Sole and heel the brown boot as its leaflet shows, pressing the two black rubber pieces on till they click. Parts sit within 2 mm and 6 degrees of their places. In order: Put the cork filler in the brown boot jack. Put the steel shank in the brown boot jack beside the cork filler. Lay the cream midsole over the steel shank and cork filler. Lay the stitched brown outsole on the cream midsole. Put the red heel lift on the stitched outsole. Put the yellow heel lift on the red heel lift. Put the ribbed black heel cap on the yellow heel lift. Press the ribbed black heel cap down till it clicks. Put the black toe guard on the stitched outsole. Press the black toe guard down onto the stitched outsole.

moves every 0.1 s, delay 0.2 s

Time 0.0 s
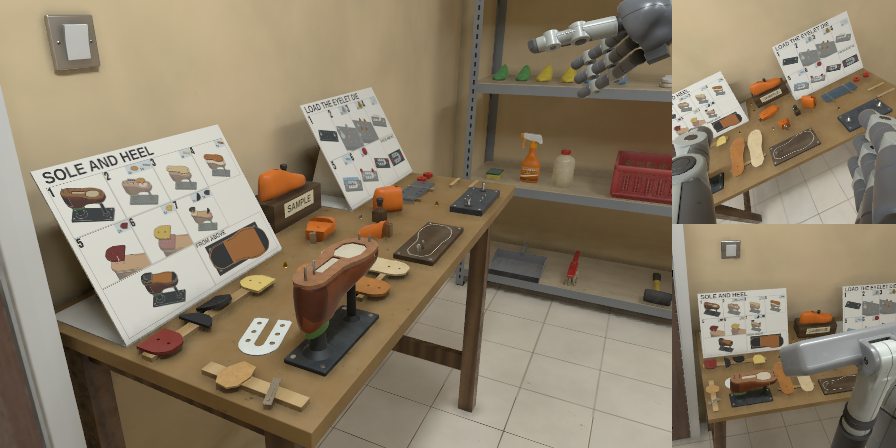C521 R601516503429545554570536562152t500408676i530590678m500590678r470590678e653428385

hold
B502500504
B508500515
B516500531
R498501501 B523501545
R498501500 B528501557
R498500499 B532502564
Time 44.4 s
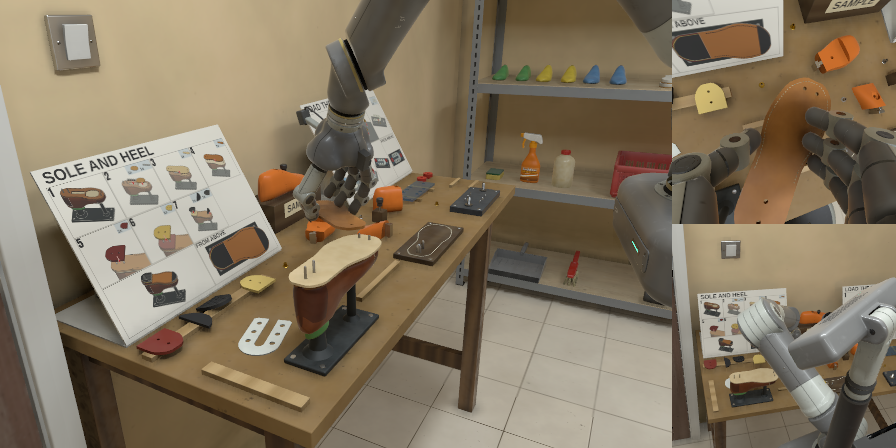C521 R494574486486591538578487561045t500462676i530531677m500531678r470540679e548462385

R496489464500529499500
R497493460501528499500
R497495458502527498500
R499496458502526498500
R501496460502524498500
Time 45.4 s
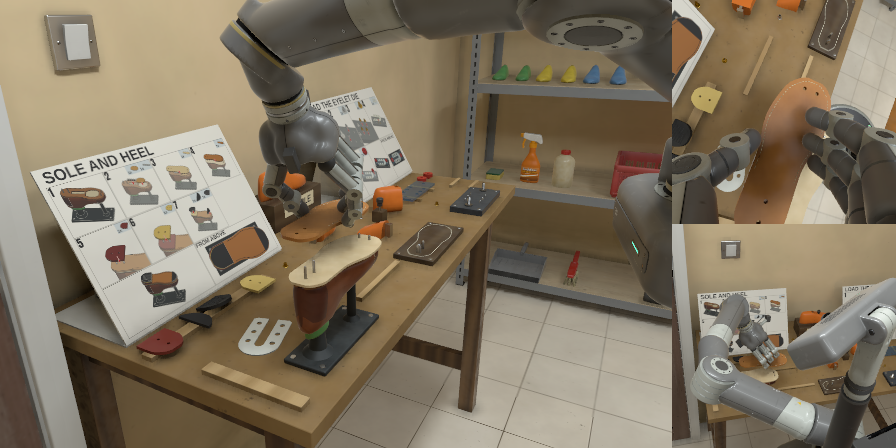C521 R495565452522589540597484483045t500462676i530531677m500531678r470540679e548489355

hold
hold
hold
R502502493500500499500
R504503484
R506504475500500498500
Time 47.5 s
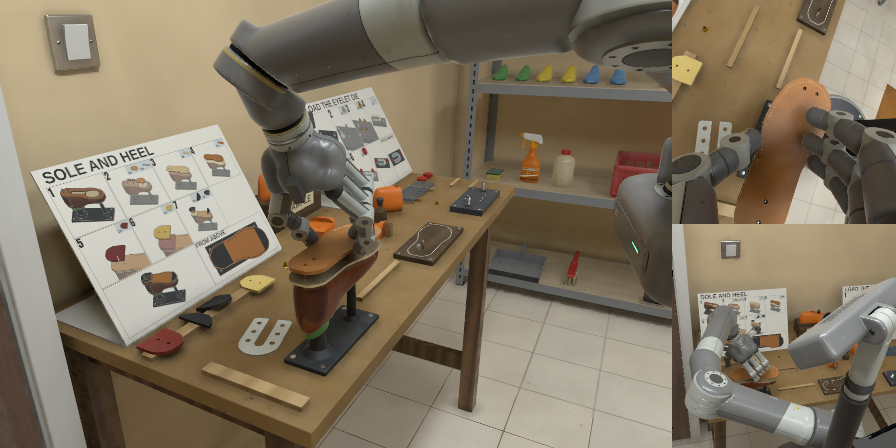C521 R498571438526588539596479482045t500462676i530531677m500531678r470540679e553493347

R500505500
hold
hold
R501501500t500504499r500491498
Rt500501500r500497500
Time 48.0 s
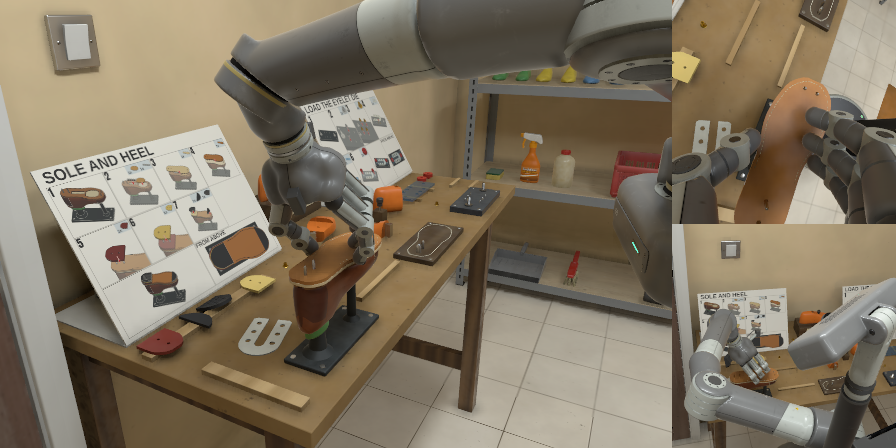C521 R498574438526588539596479482045t500462676i530531677m500531678r470540679e553494347

Rt500499500i500501500m500501500r500501500
R500499500t500498500i500503500m500503500r500503500
R500492500t500497500i500504500m500504500r500504500
R500484500t500496500i500505500m500505500r500504500
R500480500t500494500i500510500m500510500r500504499
R500481501r500501499
R500489501r500499499
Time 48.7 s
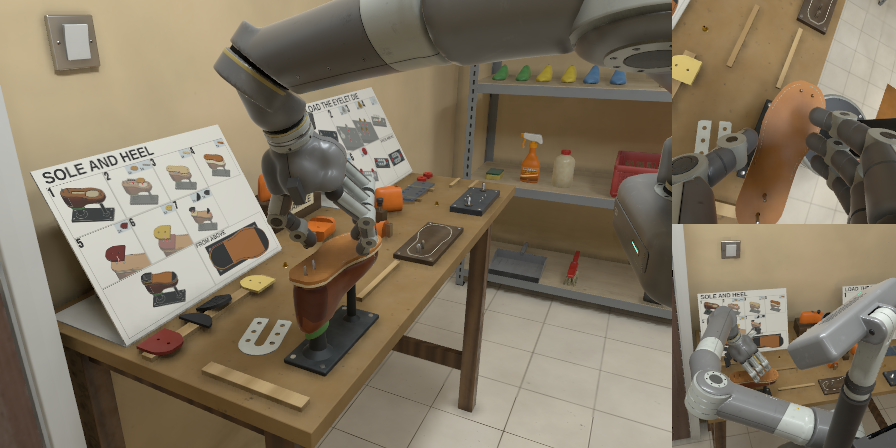C521 R499569437526588539596479483054t500458676i530536677m500536678r470545679e554492347

Rm500503500r500498500
R500500500
hold
R499499500t500504500i500496500m500496500r500496500
R494496501498496500500t500501500i500500501m500500501r500499500
R488495501495491499500t500504500i500499501m500498501r500498500
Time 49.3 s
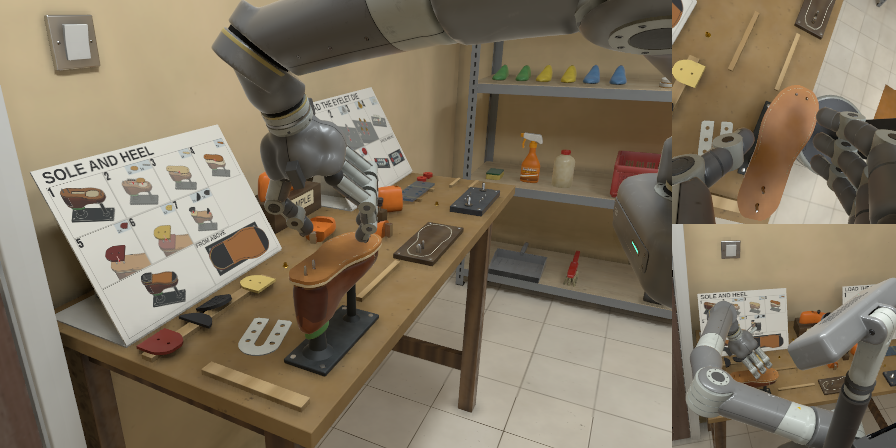C521 R498565438526588539596479482065t500454676i530543677m500543678r470544678e555489347

R482498500490482497500i500497500m500497500r500497500
R477502499487474496500i500498500m500498500r500499500
R475506498485469497500i500498500m500498500r500498500
R475508497484466497500t500503500
R475509497485465498500t500501500r500499500
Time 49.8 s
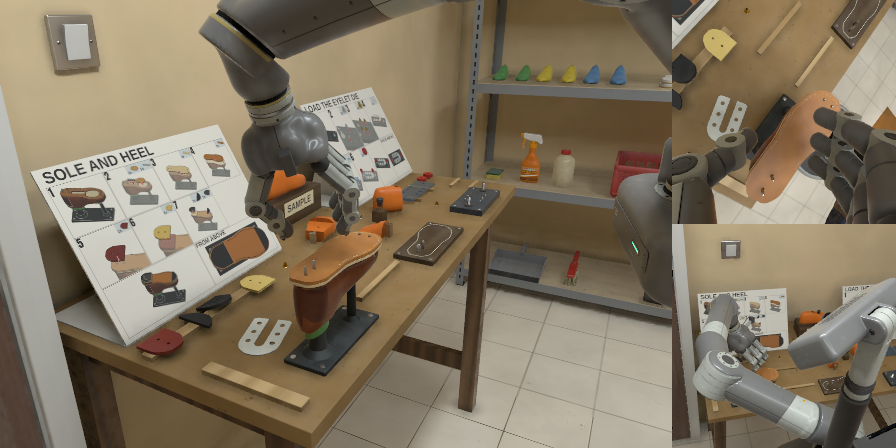C521 R488566437518594530593474524058t500458676i530540678m500540678r470541678e552478358

R475510497486465500500i500499500r500499500
R476512496487465501500
R476512496488464502500
R476512497488464503500
R476512497489464504500
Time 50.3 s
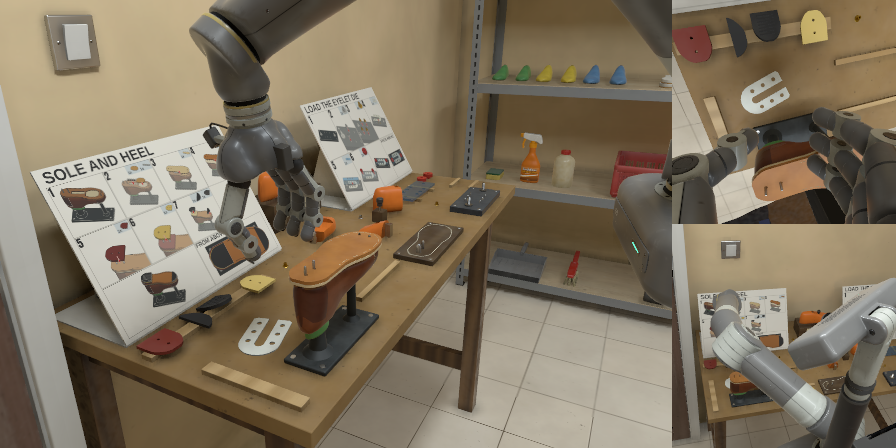C521 R475571435507599515561484578056t500459676i530539678m500539678r470539678e549469373

R476513496490464505500
R476514496491464507500
R477514497492464508500e492500530
R477514496493464509500
R477515496494464510500
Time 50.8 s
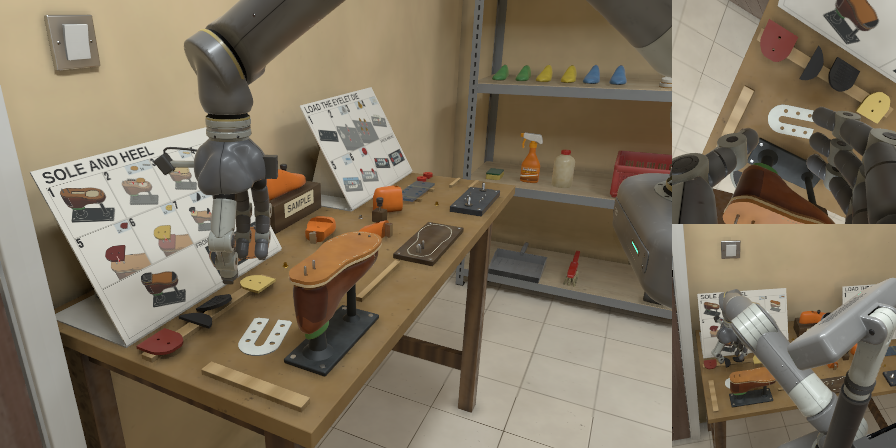C521 R460579432494600495489504599056t500459676i530539678m500539678r470539678e543466394

R477516496494464511500
R477516497495465513500
R476516496496465514500
R476517496497465515500
R476518496497466515500
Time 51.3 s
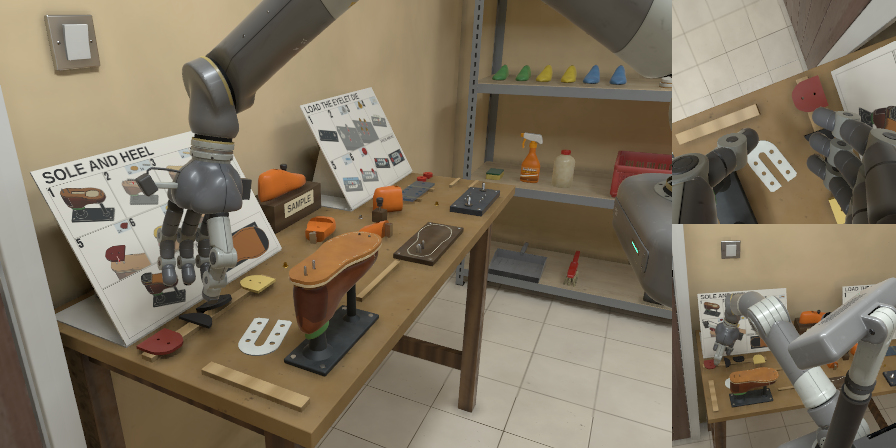C521 R448586429484597480433504574056t500459676i530539678m500539678r470539678e538469408

R478519496498468515500
R480519496498471514500
R484517496498479510500
R489514497499487506500
R496508498499493503500
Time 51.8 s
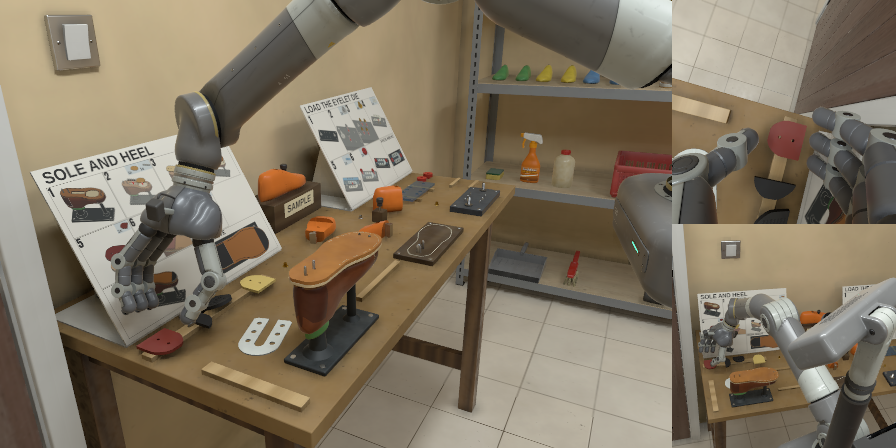C521 R435596426477590463403483520056t500459676i530539678m500539678r470539678e532482428

R500503499
R500500500500500500500
hold
hold
R500506500
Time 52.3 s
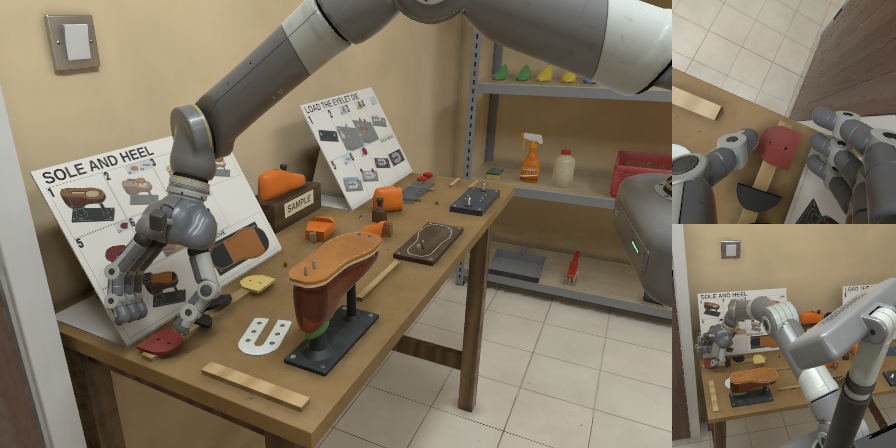C521 R433598426477589461403481514056t500459676i530539678m500539678r470539678e531485429

R500512500
R500516499
R500516499e494511498
R500514500
R499511500t500504500i500496500m500496500r500496500
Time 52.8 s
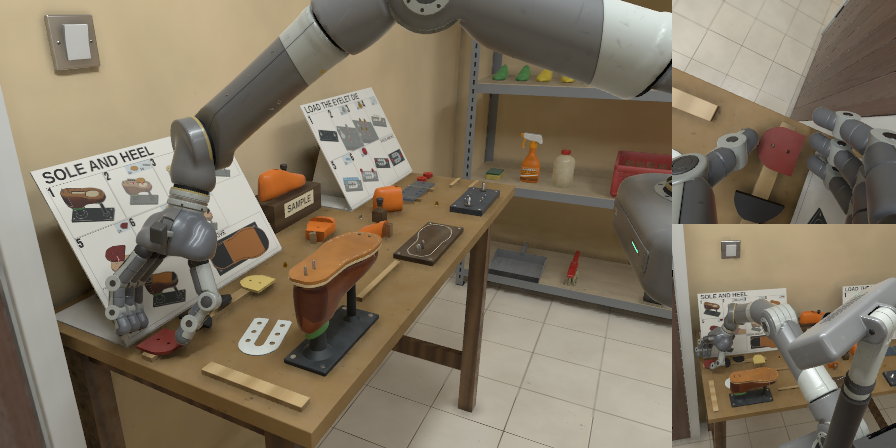C521 R433604426477589461403482514056t500459676i530539678m500539678r470539678e529489429

R500506500t500505500i500490500m500495500r500490500
R500502500t500505500i500495500m500495500r500495500
Rt500505500i500495500m500495500r500495500
Rt500499500i500497500m500495500r500501500
Rt500501500i500499500m500499500r500499500
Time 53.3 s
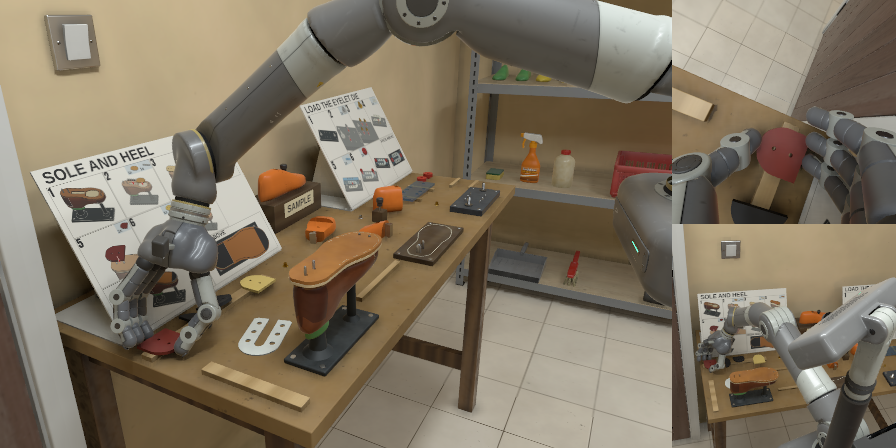C521 R433607425477589461403481514047t500463676i530532678m500534678r470533678e528491429

Rt500504499i500499499r500497499
R501499500t500506499r500496499
R502493500500501500500i500498500m500499499r500495499
R505486500500504500500m500498499
R514482498501512499500
R522482496503520497500
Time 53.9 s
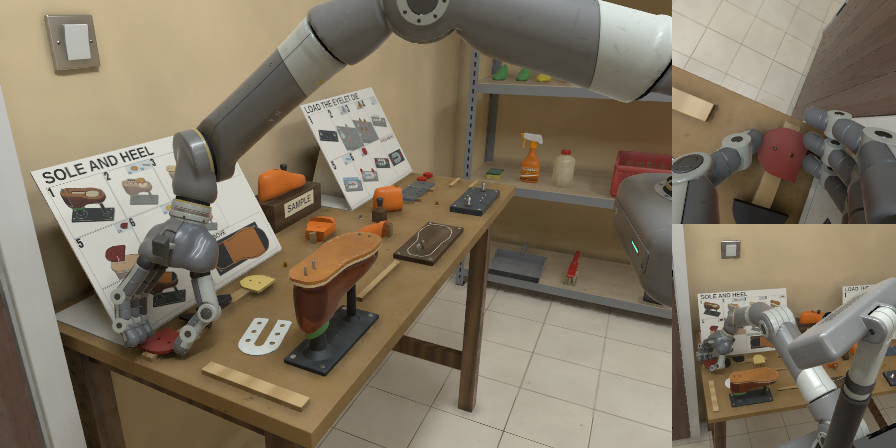C521 R434606425477589461403481515044t500465676i530529677m500532678r470534678e529490429

R526479495503525496500m500499500
R526475496503527496500
R526473496503527496500
R525473495503528497500
R525473495502528498500
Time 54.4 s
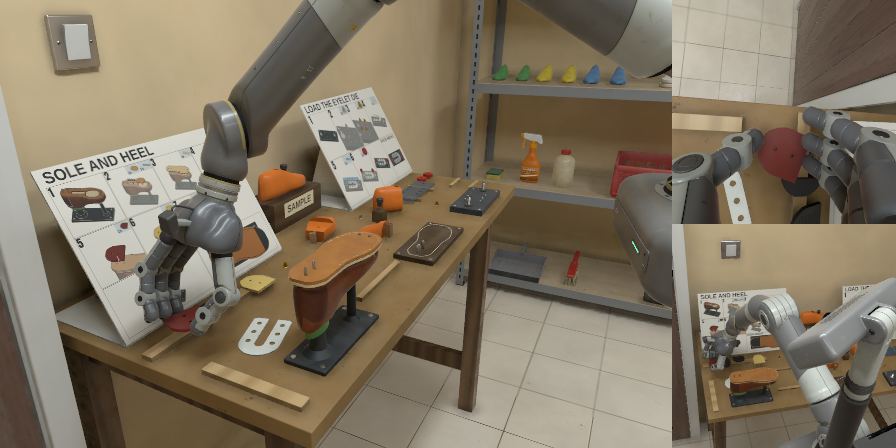C521 R446593424468592477417484554041t500465676i530528678m500530677r470534678e542464414

R525473495502528500500
R524474496501527501500
R523476495501526501500
R523477496501526502500
R523478496501525503500e530487464
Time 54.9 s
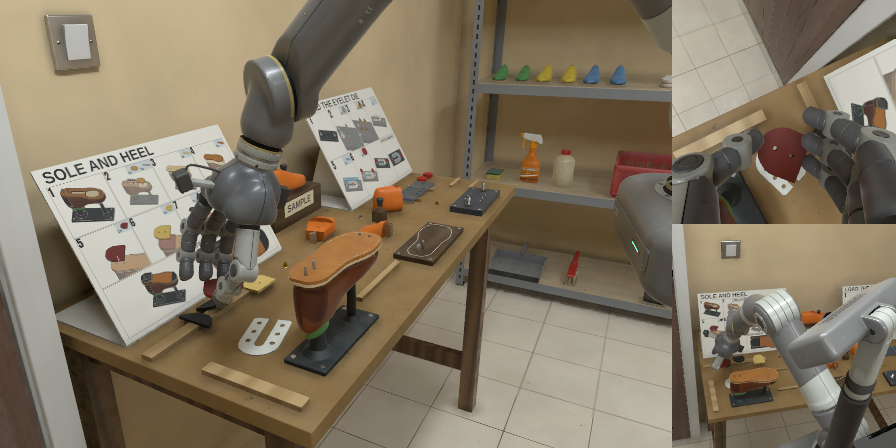C521 R458580423462592496451483586041t500465676i530528678m500530677r470534678e555451399

R524479496501524503500e530489468
R525481497501524502500e529492469
R522484497501521502500e526496470
R517490498502515502500e519501472
R511495499502509500500
